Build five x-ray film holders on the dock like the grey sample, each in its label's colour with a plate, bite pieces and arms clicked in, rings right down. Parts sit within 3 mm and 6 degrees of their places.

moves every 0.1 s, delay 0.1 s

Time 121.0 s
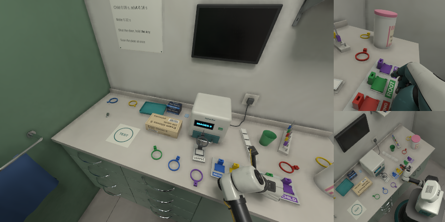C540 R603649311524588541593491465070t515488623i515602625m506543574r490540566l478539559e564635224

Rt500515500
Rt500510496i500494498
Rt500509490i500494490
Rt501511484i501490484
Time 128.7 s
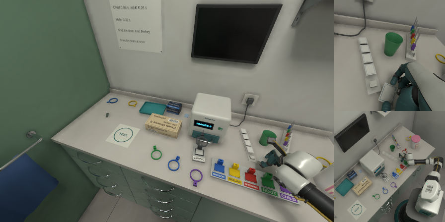C540 R618651333479595525584504555022t517521607i517572608m506544567r490541559l479540554e618593227

R495496465505530494500
R496499463506531495500
R498503464506531497500
R499508469507531500500
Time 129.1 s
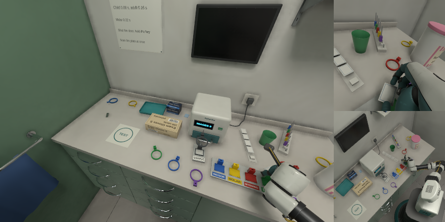C539 R618650319500592538599495514022t517521607i517572608m506544567r490541559l479540554e610603218

R498513477508530502500
R498517488508527503500
R497518498508522503500
R497516504507515502500
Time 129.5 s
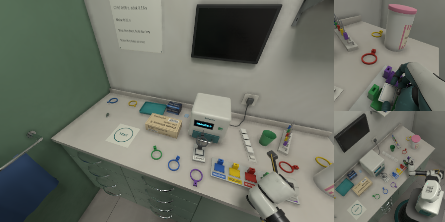C539 R618656313513587547597499476022t517521607i517572608m506544567r490541559l479540554e593620217

R497515506505509501500
R498511504503505501500
R499505502
hold
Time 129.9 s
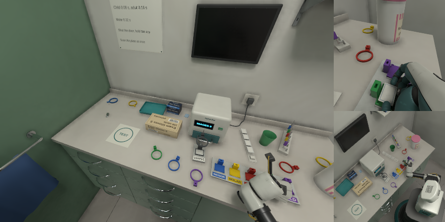C540 R618661314516585550595502467022t517521607i517572608m506544567r490541559l479540554e586625218

hold
hold
R500501502500499494500
R500503503500499489500
R499505503
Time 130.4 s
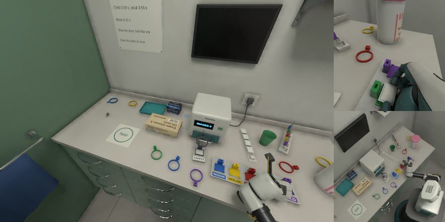C539 R618661315518585550595499468022t517521607i517572608m506544567r490541559l479540554e584626219

R498503502500500497500
R498502501
R498501500501500500500
R498500500502500504500
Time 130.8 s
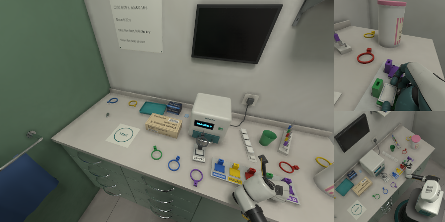C540 R619663315524583550594492468022t517521607i517572608m506544567r490541559l479540554e579629219

R499501500503500508500
R499500499502500507500
R499499499
R499499499
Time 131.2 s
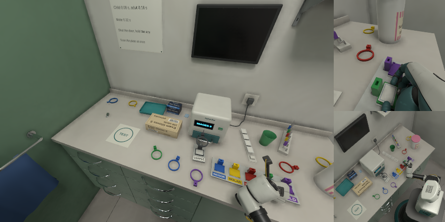C539 R618663315517583553595501468022t517521607i517572608m506544567r490541559l479540554e583627218

R499499499
hold
hold
Rt500502499i500498500
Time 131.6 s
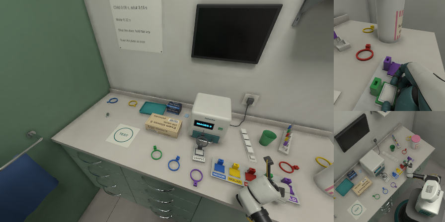C540 R618663315517583553595501468022t517521607i517572608m506544567r490541559l479540554e584626217

Rt500500499i499500500
Rt500498500i500502500
Rt499497500i500503499
Ri500503500
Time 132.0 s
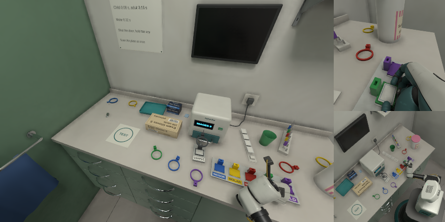C540 R618663315517583553595501468024t517520606i517573608m506544567r490541559l479540554e584626217

Rt500499500m500500501r500500501l500500501
R499494501m500499504r500500502l500500502
R499486501500499499500t500501500m500499505r500498503l500500503
R501479506498493499500m500500505r500498503l500500503
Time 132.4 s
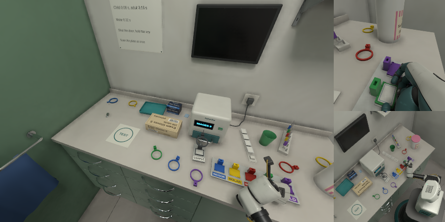C539 R618663315517583553595501468026t517518607i517575608m506544568r490541560l478540555e584626217

R505474514496485498500r500499503
R507475523493478497500m500500502l500500502
R506480529491473497500
R505486534490471499500r500501502l501499502
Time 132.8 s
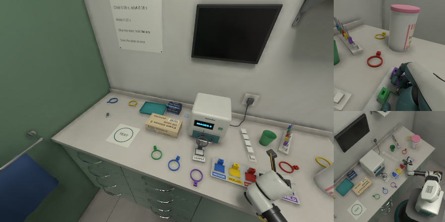C539 R620653321507586550600496492025t516519607i517575608m506544574r490539564l478540558e600616220

R504490536490470500500
R503494538491470501500
R502498537493469502500
R500501535495469503500
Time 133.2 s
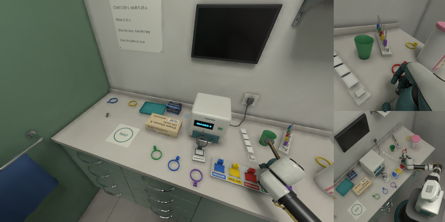C540 R621651333491592538596498529025t516519607i517575608m506543574r491540566l479539560e607608227

R499502533497469503500
R499503530499469503500
R501504528500469503500
R503503525501471502500
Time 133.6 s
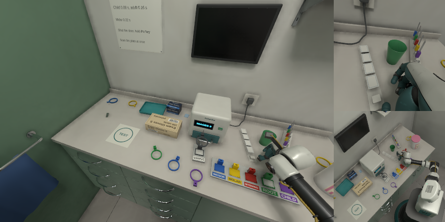C540 R621652346472593524573504568025t516519607i517575608m506543574r491540566l479539560e609607236

R504502523502472502500
R504501520503473502500
R501500516504476502500
R499500513505480502500
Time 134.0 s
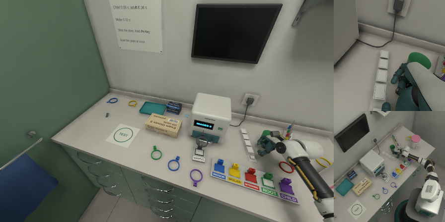C540 R623654356461591511536504593025t516519607i517575608m506543574r491540566l479539560e607606253

R499503508504486502500
R498505505503492501500
hold
R498500500501499500500
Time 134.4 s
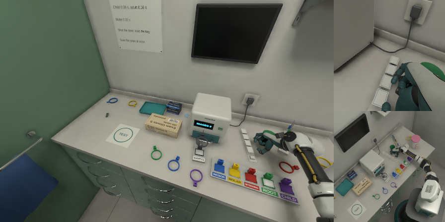C540 R622655359457590508519500598025t516519607i517575608m506543574r491540566l479539560e605606259

hold
hold
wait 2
R499498498
R499498497
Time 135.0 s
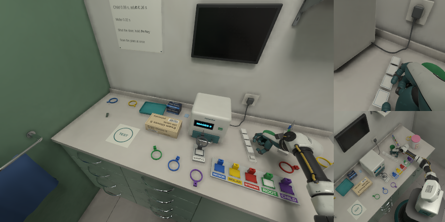C540 R622656360456590509518500598025t516519607i517575608m506543574r491540566l479539560e605606259

hold
hold
hold
R493504500500500499500
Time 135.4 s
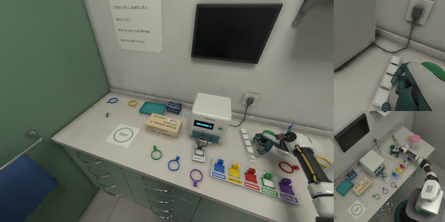C540 R622656359456590508518500598025t516519607i517575608m506543574r491540566l479539560e605606259

R488510501
R489514500
R494513500
R498511499
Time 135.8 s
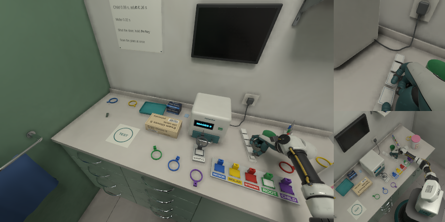C540 R619661360457590508518500598025t516519607i517575608m506543574r491540566l479539560e603608259

R499507499
R499504499
R499502499
hold
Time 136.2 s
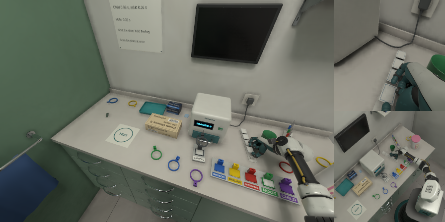C540 R619664360457590508518500598025t516519607i517575608m506543574r491540566l479539560e601609260

hold
hold
Rt500505500i500495500
hold
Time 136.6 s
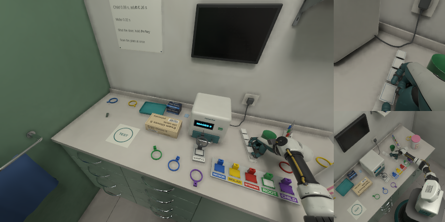C540 R619664360457590508518500598024t516520607i517574608m506543574r491540566l479539560e601610260

Ri500495500
Rt500499499i500498499
Rt500501499i501496498m500500498r499501498l500500498
Rm500500497r500500497
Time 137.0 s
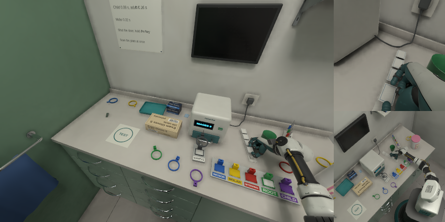C540 R619664360457590508518500598022t516520606i517571608m506543573r490540565l479539559e601610260

R498497500t500504499m500500497r500500497l500500497
R498493500i500496499m500500497r500500497
R498490499t500503499m500500497r500500497l500500498
R499488498m500500497l500500498
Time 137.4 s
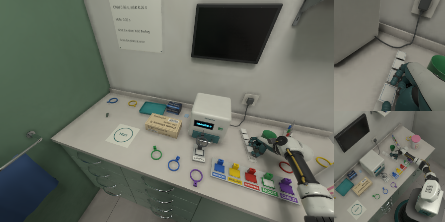C540 R619663360457590508518500598022t517521607i517572608m507543569r490540561l479540556e601609259

R499490499
R499494499m500501498r500501499l500501498
hold
hold
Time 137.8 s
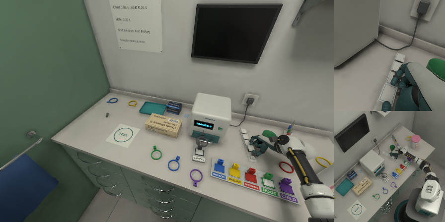C540 R619661360457590508518500598022t517521607i517572608m507544566r490541560l478540554e602609259

R497492496500503499500r499501499
R495487491498507499500
R492485485496514500500
R489486481495520500500
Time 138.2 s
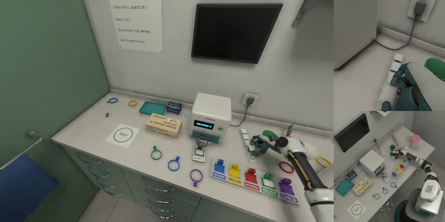C540 R618657357459591510529502596022t517521607i517572608m506544566r490542559l478541553e605608251

R486487479496524500500
R485487480497526501500
R485488480498527500500
R484489478498529499500
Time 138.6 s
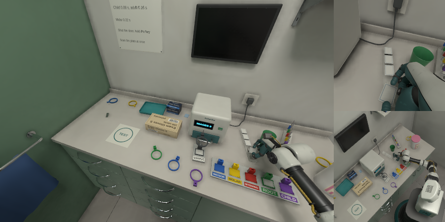C540 R613652349465591520561506579022t517521607i517572608m506544566r490542559l478541553e608608238

R484491474500531499500
R483493469501531498500
R483496464502531498500
R484498461502531499500
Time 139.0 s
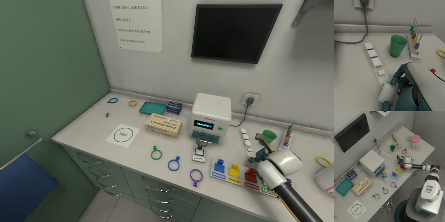C540 R607649339477592532586504551022t517521607i517572608m506544566r490542559l478541553e604612231

R485502460503531500500
R488505463504531500500
R490509469504531500500
R492512478505530500500
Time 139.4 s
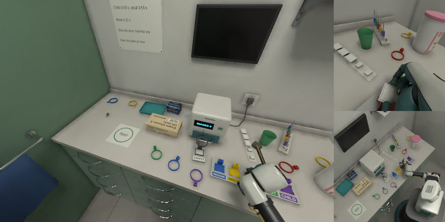C539 R603650323495589545600501509022t517521607i517572608m506544566r490542559l478541553e589624222

R493515489505526500500
R494518498505522499500
R495517504504515498500
R496516506502508498500
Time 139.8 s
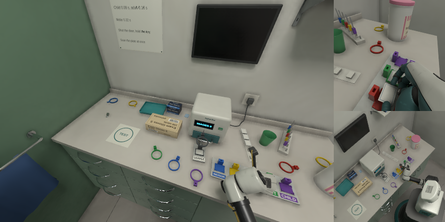C539 R602656319512585550597501474022t517521607i517572608m506544566r490542559l478541553e568634223

R497510504501504499500
R498504502
hold
hold
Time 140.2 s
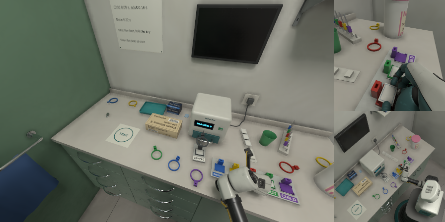C540 R601660321516584551595500469022t517521607i517572608m506544566r490542559l478541553e562636226

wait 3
R499499501
hold
hold
R499501502502500504500
R500504503505500507500
R500505502504500506500
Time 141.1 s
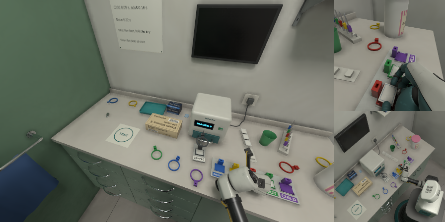C540 R601661321513584553595504469022t517521607i517572608m506544566r490542559l478541553e564635225

R499504500
R500502499
R500500500500500499500
R499500500498500495500
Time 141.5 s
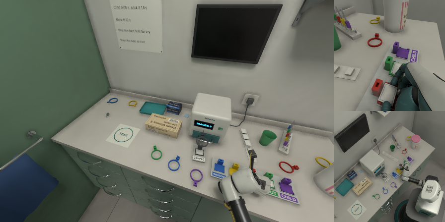C540 R602663321510583555595509469022t517521607i517572608m506544566r490542559l478541553e565635224

R498501500497500492500
R498500500498500493500
R498500499499500497500
R498499498
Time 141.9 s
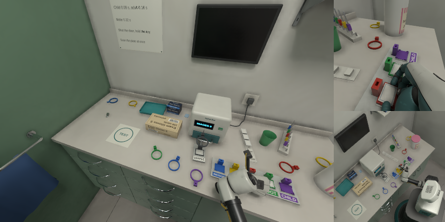C540 R602663321517583553595500469022t517521607i517572608m506544566r490542559l478541553e561636225

R498499498
hold
Rt498503499i501496499
hold
